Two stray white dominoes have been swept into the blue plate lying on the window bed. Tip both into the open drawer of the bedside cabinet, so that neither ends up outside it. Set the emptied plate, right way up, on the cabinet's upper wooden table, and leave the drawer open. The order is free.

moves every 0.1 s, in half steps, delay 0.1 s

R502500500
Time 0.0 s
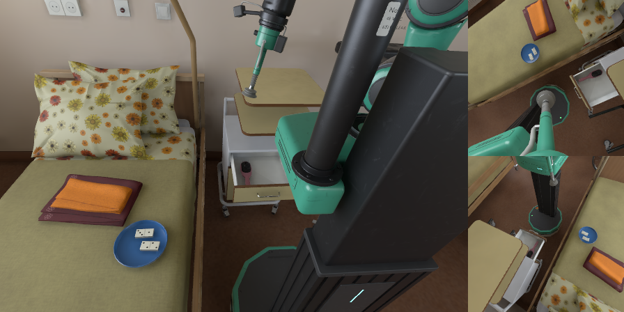C540 R518573407480597490530516594040e581464368

R502502500
R502508500e500508500
R502516502e500520500
R502526502e500530500
R502532502e500536500
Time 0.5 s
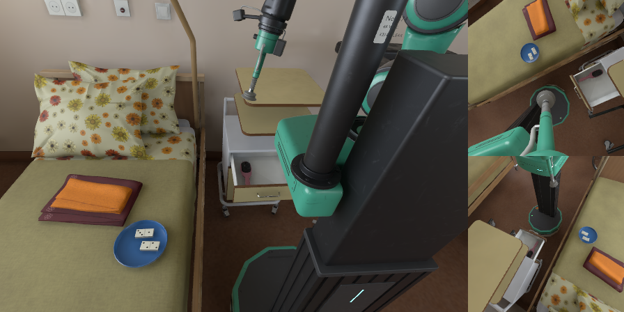C540 R518576407480597490530516594040e581466368

R502540500e500540500
R502548500e496544502
R502554500e494544505
R502552500e496544504
R502544500e500544500
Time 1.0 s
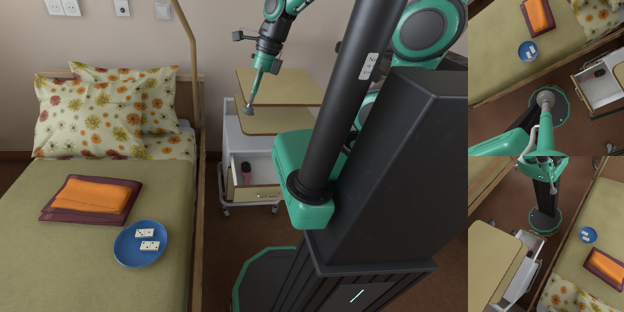C540 R518589407480597490530516594040e580477368

R504540500e502544500
R504540502e500542500
R502540502e500542500
R502540500e500542500
R502542500e498542500
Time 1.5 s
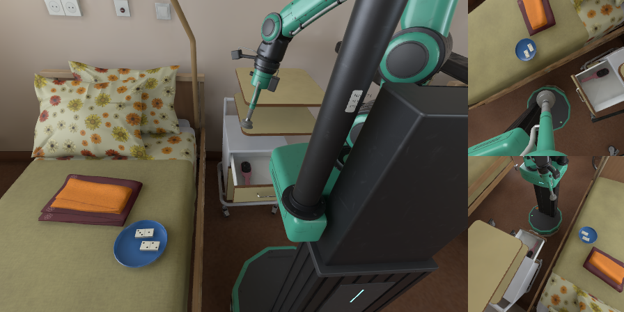C540 R518600407480597490530516594040e580488368

R502542500e498542502
R502540500e500542500
R502540500e500542500
R502540502e500542500
R502542500e498544502
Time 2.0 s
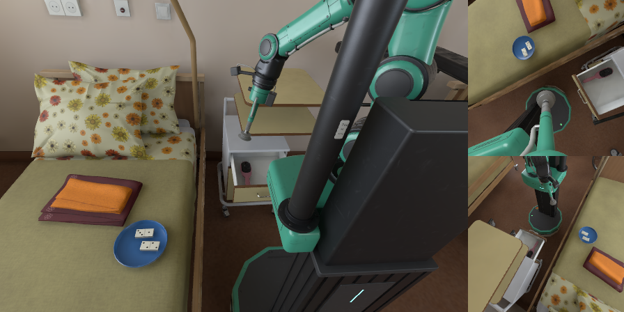C540 R518611407480597490530516594040e580499368

R502540500e500542500
R502540500e500542500
R502542502e498542500
R502542502e498542502
R502540500e500542500
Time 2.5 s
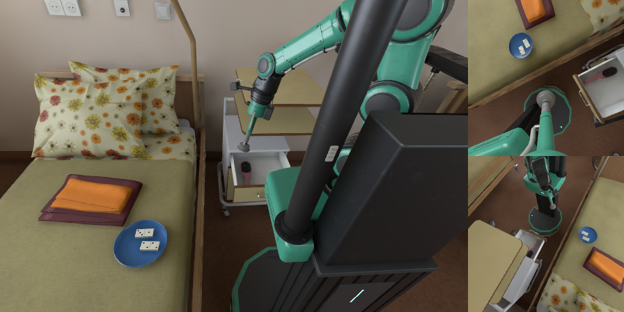C540 R518623407480597490530516594040e580511368

R502540500e500542500
R502542500e500542500
R502540500e500542500
R502540500e500542500
R502540500e500542500
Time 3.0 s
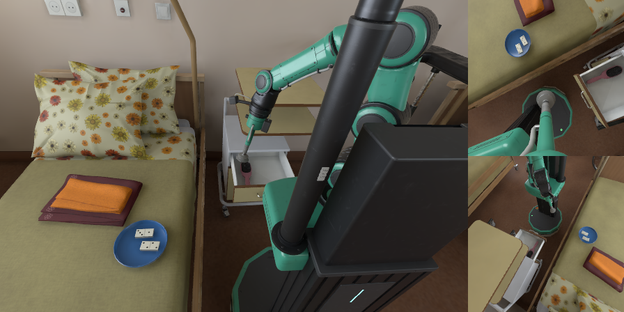C540 R518634407480597490530516594040e580522368

R502538502e500542500
R500530502e504542498
R500520500e504532496
R502512500e502518498
R502504500
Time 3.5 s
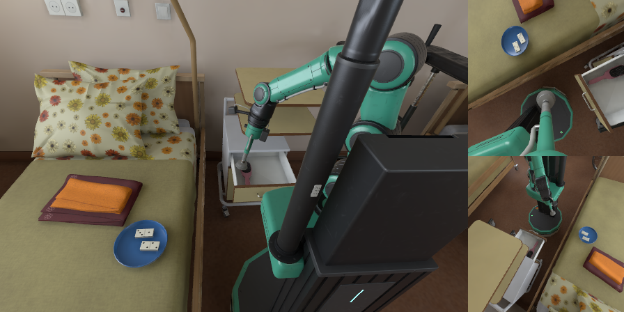C540 R518642407480597490530516594040e581533368

hold
hold
hold
R490500499506494503500
R478500496513490507500
R463500491519484508500
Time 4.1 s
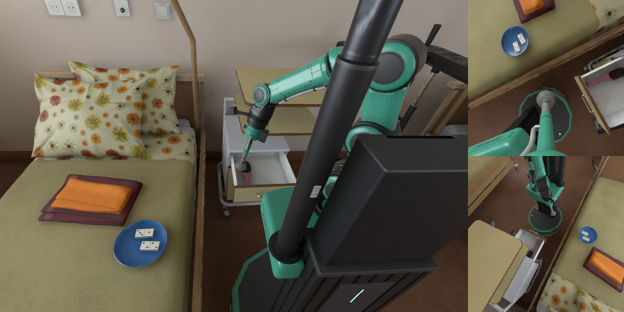C540 R516642407479597493527513595040e581533367

R455500488523478512500
R449498489525476514500
R449498489526476516500
R449502489526476516500
R449504491526476516500
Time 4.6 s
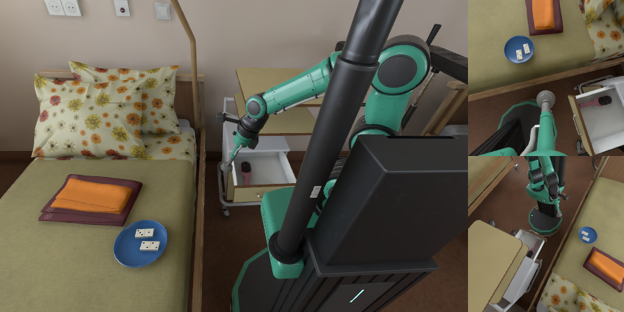C540 R503642404468594508507494600040e583533365

R449504491526474516500
R451506488524474518500
R451508488522474518500
R451510488522474518500
R453514486522474518500
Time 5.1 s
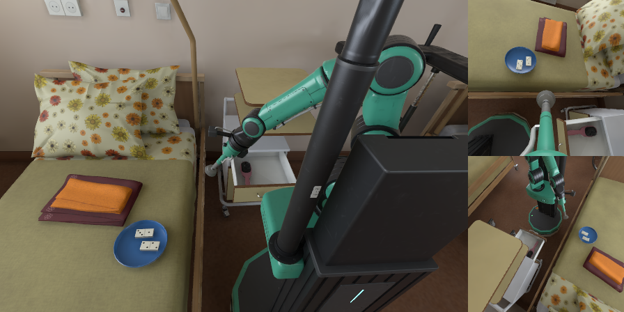C540 R489644401451585519486471595040e580534366

R452518484522474520500
R450520482522474518500
R450522478522474518500
R450524476522472516500
R449530473521472514500
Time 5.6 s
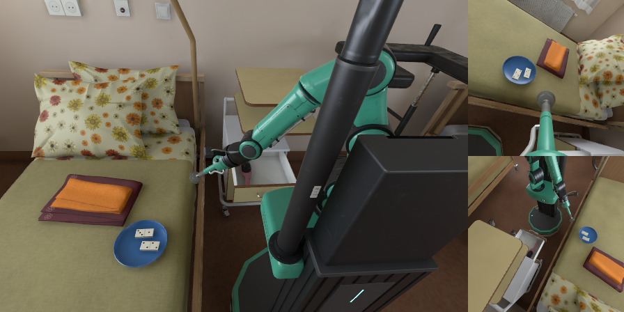C540 R476649396434572521471450581040e569536368

R449534473523472510500
R449538469525470508500
R449540467522470504500
R451546464522470500500
R451548464522468494500
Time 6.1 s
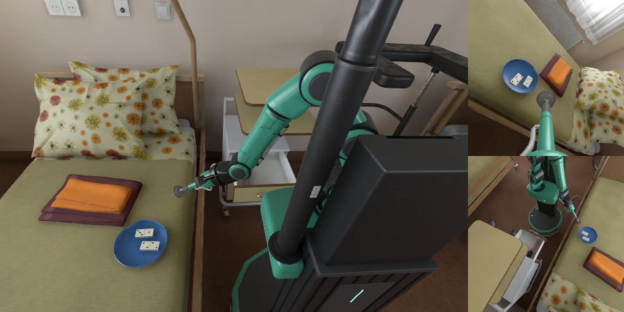C540 R462659388425564516455433559040e551544370

R455550464521470490500
R457552464521470486500
R461554463519470484500
R463552467516472482500
R465550469516474480500
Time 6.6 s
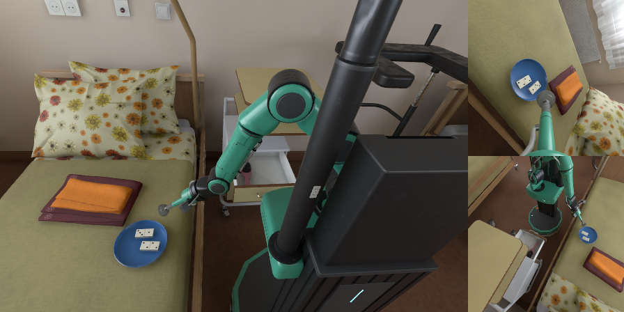C540 R450674378429570508434431530040e536554369

R467550469516474476500
R469550469514472477500
R471550470512472477500
R474550474512474477500
R476548474512474475500
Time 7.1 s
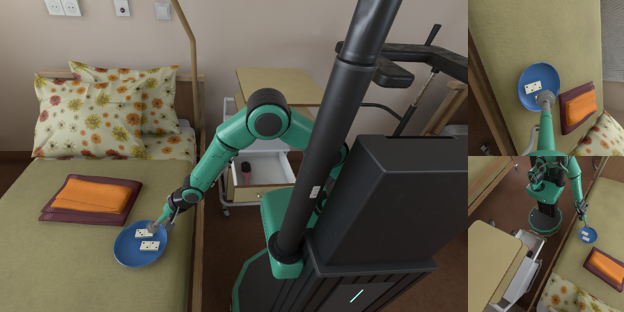C540 R441688370444583503417444503040e525564367

R478550474512474475500
R478548474510472477500
R480548476508472475500
R482546478508472475500
R486548481508472475500
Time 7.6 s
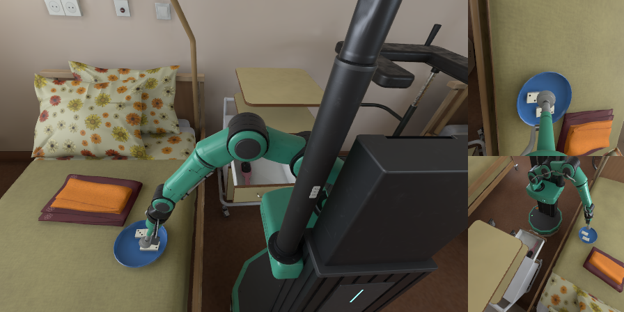C540 R434701364465594500409466476040e515578364

R488546483506472477500
R491540485504474482500
R495530490505482486500
R499518494503488492500
hold
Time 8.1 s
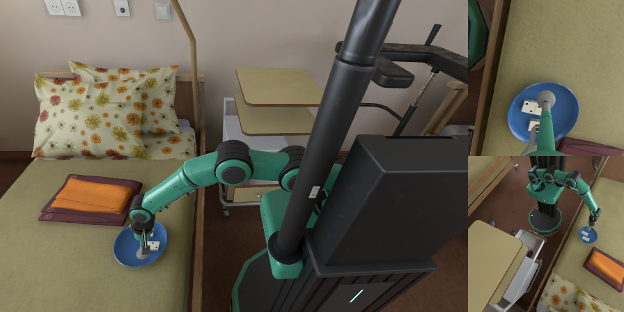C540 R432712360483599500412485455040e508596362

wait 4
R502498502
hold
hold
R495514509
R489532513
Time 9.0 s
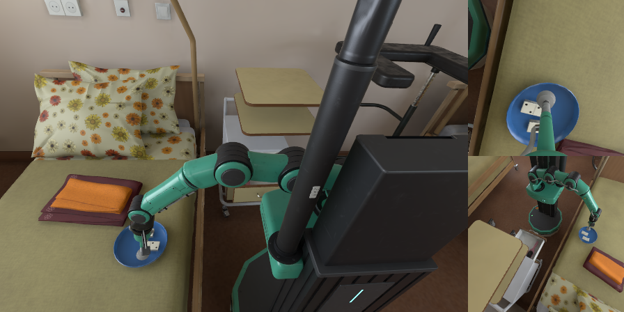C540 R432712360483599500413485454040e508598361

R491542511
R492540503500500500500
R494536501
R496530500
R498524500
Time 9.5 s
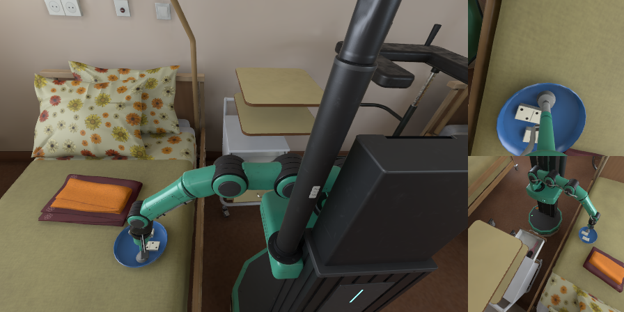C540 R429722362484599500412486454040e507610362

R500522500
hold
hold
R506504499
hold
R506504501500500500460
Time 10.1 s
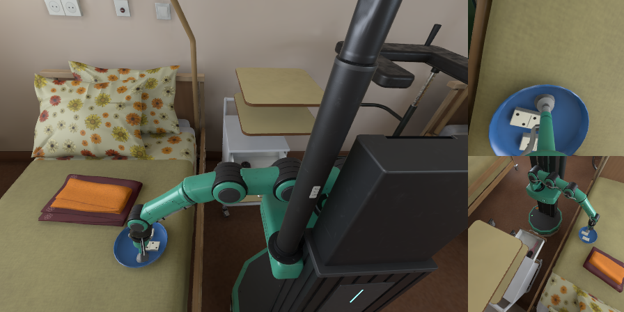C540 R428726362483599500412485454040e507615362

hold
hold
hold
hold
R502504500
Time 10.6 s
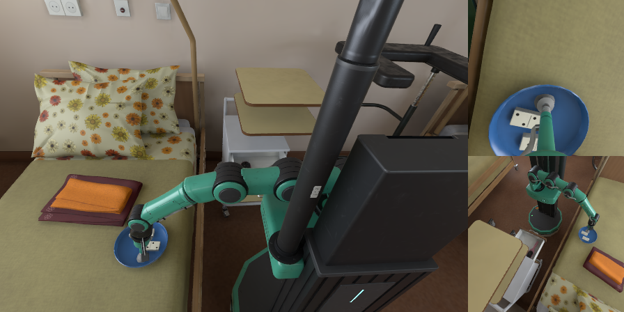C540 R428726362483599500412485454000e507616362

hold
R502504500
hold
hold
R502502500
R502492500
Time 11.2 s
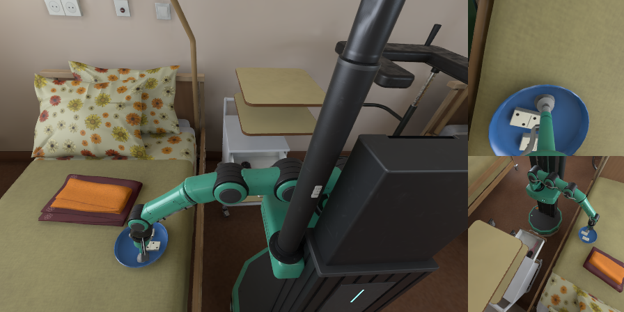C540 R428726362484599500412485454000e507616362

R500478500
R498452500
R496430500
R498432500
R500452500
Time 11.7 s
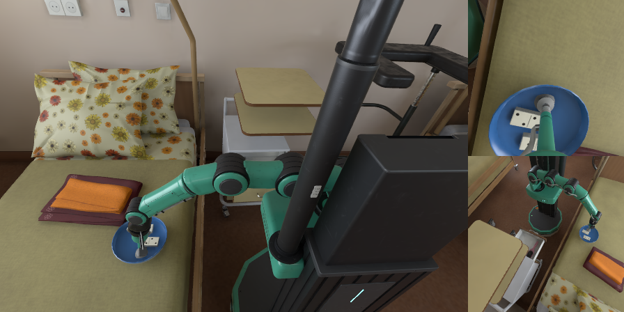C540 R428716362484599499412485454000e507608363

R500474500
hold
hold
hold
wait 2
R507494515502508504500
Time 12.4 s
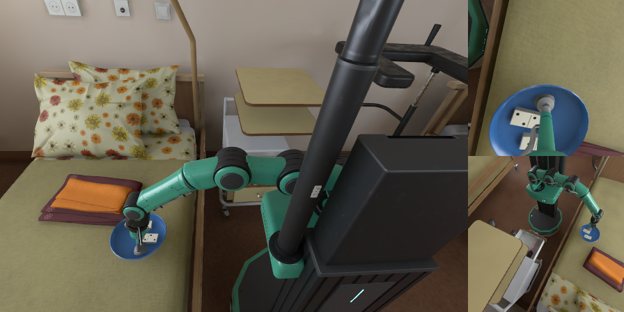C540 R428712362484599499412485454000e507603362

R517492535502516504500
R532486559500524504500
R541484579498532504500
R548482588497538506500
R550482588499540506500
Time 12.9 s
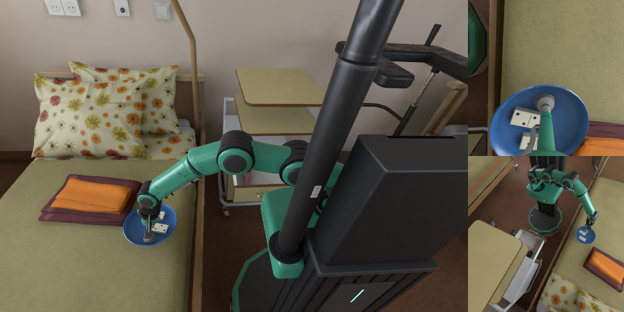C540 R435709375481598501405482473000e509594368

R552482586499540506500
R552482586501538506500
R554480585501538508500
R554480583501538508500
R556480585501538510500
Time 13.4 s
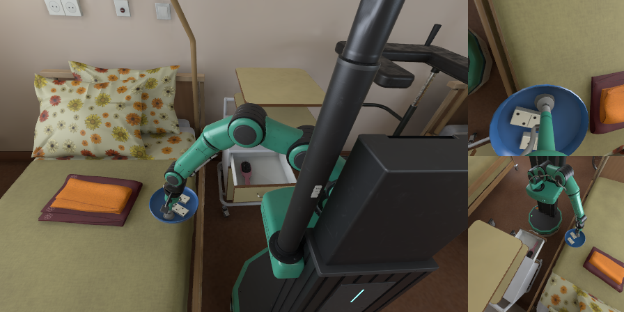C540 R449705398476597506404475509000e516581380

R556480585501538510500
R554478583501538512500
R552478582501538512500
R552478582503536514500
R552476584503536516500
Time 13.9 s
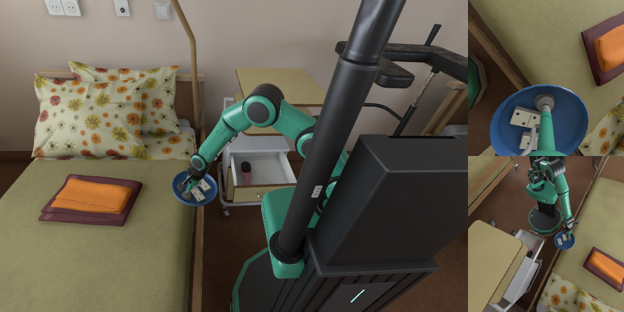C540 R464699420469594514416466541000e526571390

R554476585505536516500
R556476589506534518500
R561478595508534519500
R565478600508534519500
R569478598510532519500
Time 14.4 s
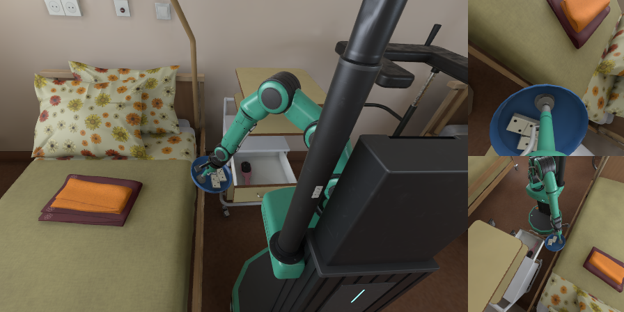C540 R477693441459587529440451563000e536565398

R571480596514532519500
R575486594516532519500
R576490589516532519500
R580500583518530518500
R585508577520530518500
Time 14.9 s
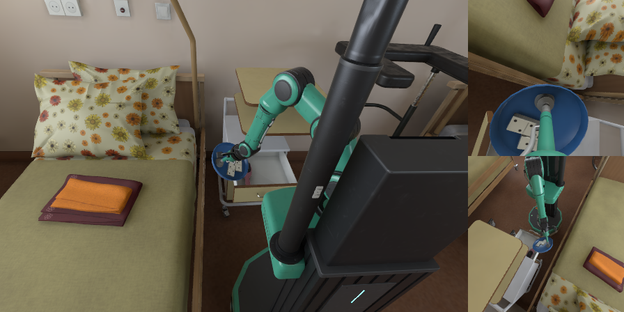C540 R497689465454574550470435570000e547565407

R586516566522530518500
R588518560522528518500
R589516554524528518500
R589510550526526518500
R586504544528526518500
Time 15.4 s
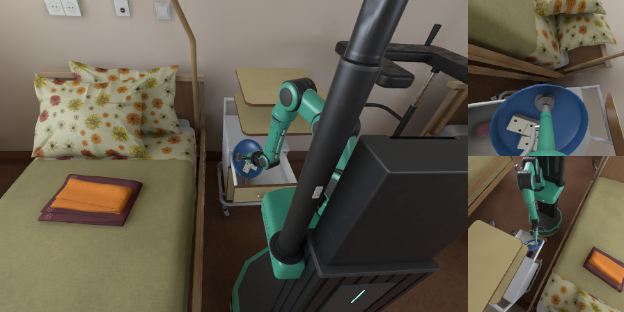C540 R521693481457554573500420559000e555576420

R580502541528524518500
R573500533530522515500
R567500526532522515500
R556498519532520515500
R547496512534518515500
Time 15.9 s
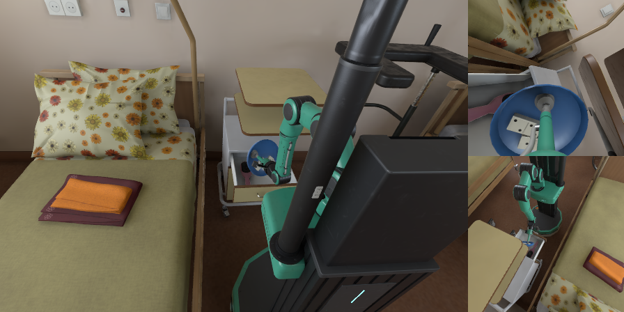C540 R541693490467526591524409534000e563594429

R540492500535516515500e496580526
R535490491535514515500
R530486479535514513500
R526480474535512513500
R518478474529510511500
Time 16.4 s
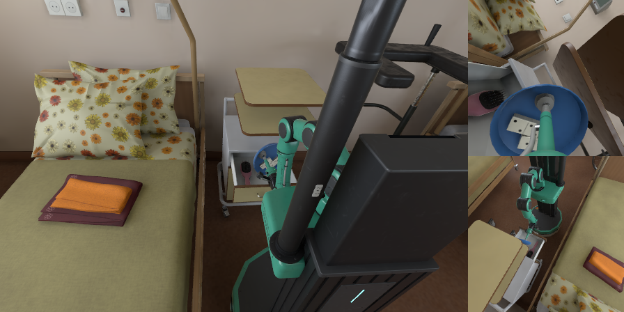C540 R551691488477492597538408502000e563616433

R512480483521508508500
R509480485517506507500
R509482483516506505500
R509480483516506505500
R509480487514506505500
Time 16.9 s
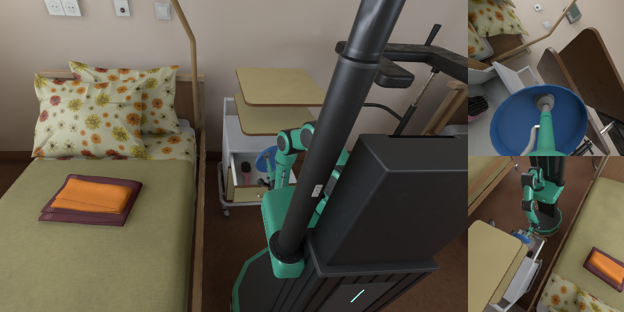C540 R554686483483473595544412482000e563625426

R505484493511504505500
R502492498
Re506498481
Re505496486
hold
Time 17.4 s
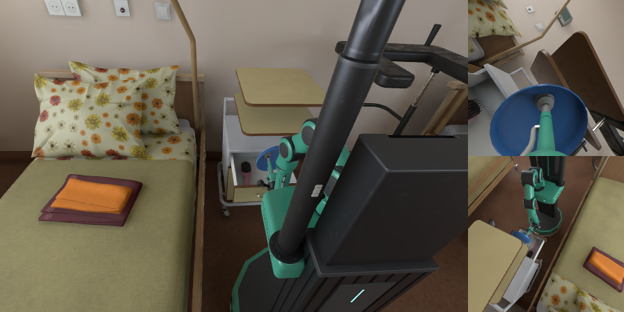C540 R555683481486467593546415476000e564627418

hold
R500508502492500497500
R500516502483500493500
R498522504475500490500
R499526506469500489500
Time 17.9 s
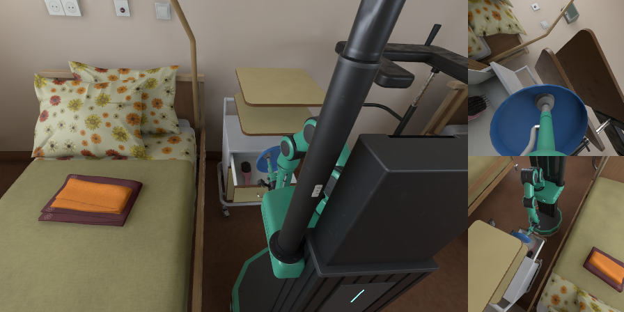C540 R554686482484475595544411484000e565624418

R497526510465498487500
R497522510465498487500
R499516510465498487500
R499514510465496485500
R499510508465496485500
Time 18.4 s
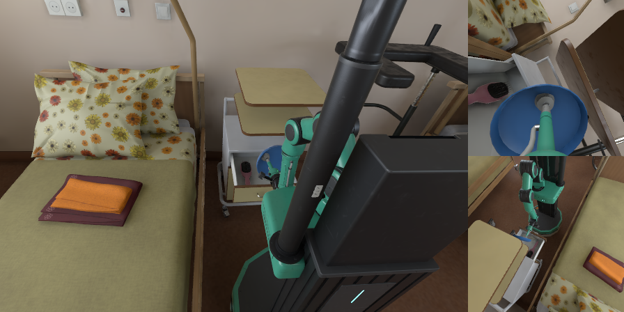C540 R554691483480508598533407514000e566608419

R499506506465496485500
R498502504465496485500
R500500502465496485500
R502498500465494485500e521420468
R502496498465494485500
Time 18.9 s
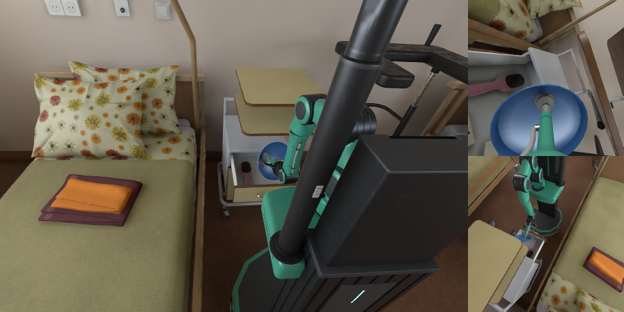C540 R554692484479542588520413546000e569587418

R503492492465496485500
R503490490464496483500
R503490484465494485500
R504488480465494485500
R506486473465494485500
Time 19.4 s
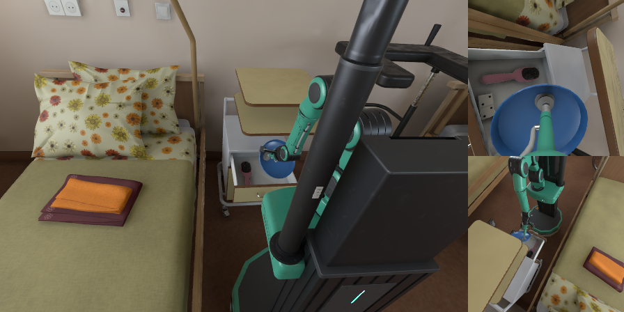C540 R555690481482570569507431572000e573569410

R507484465465494485500
R508482457465494485500
R510480451465494485500
R511474447465494487500
R513470445465492487500
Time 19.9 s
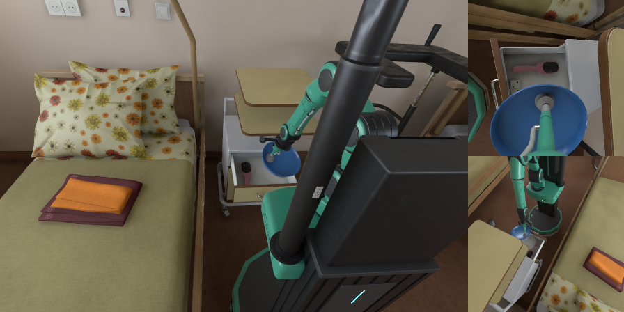C540 R557685470489590542495457590000e575556403

R516474454471494489500
R513480467479496492500
R506490481
hold
R500500500500500498500
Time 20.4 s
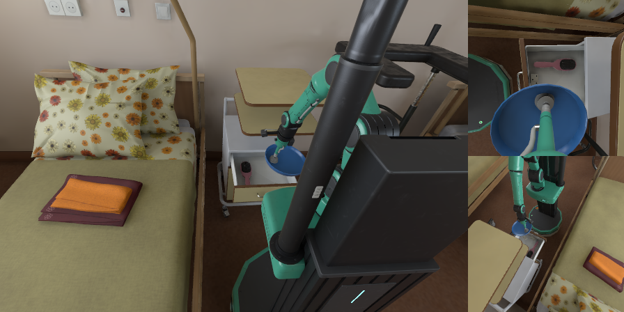C540 R559680460493597523489476596000e576550399

R500500502
hold
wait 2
R500502502
hold
R498502502
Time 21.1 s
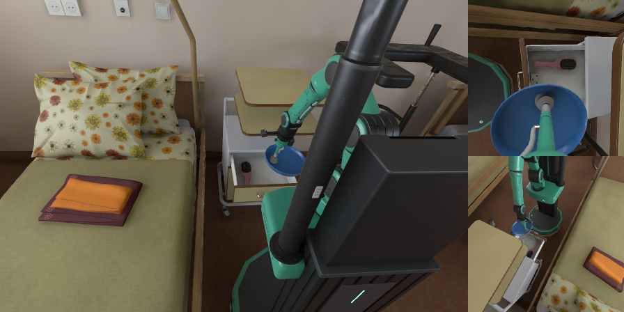C540 R559680460493597523489476596000e576550399

hold
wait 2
R500498502
R500492502
R500484502e501486494
R500476502e500474498
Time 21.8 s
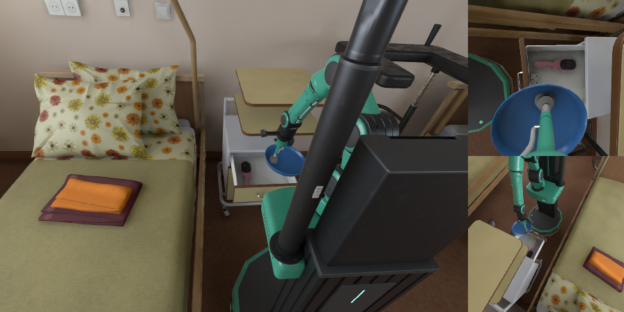C540 R559680460493597523489476596000e576550399

R500468502e500466498
R500460502e501464494
R500458502e503464490
R500464500e501466494
R500468500e500468498
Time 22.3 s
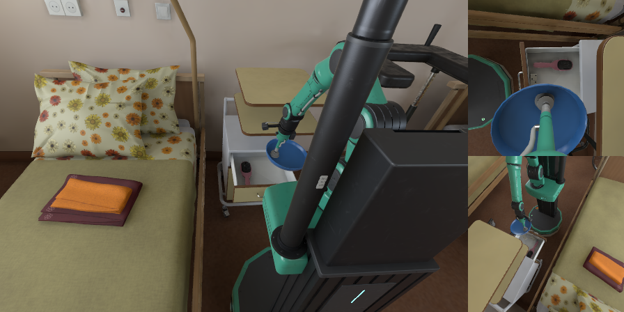C540 R559670461493597523489476596000e576542398

R500470502e500468498
R500472502e500470498
R500470502e500470498
R500470500e500470498
R500468502e500468496
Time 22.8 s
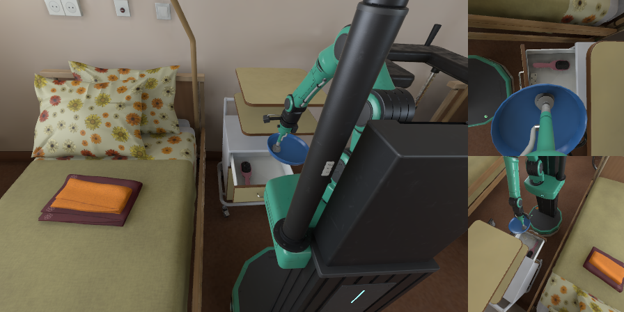C540 R559662460493597523489476596000e577534398

R500470502e500468498
R498470502e500468498
R498470502e498468500
R498468502e500466498
R500466502e500466496
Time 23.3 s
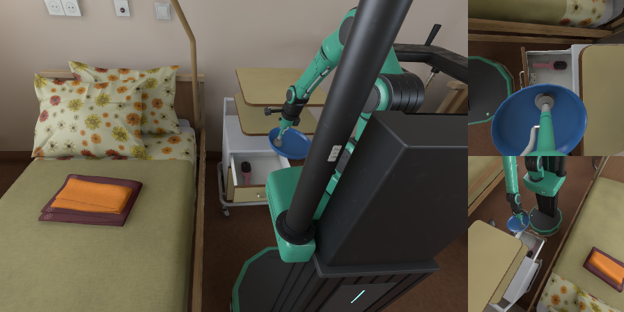C540 R559654460493597523489476596000e576525398

R500468502e500468496
R500468502e500468496
R498468502e500468496
R498472502e500470498
R498472500e500470498
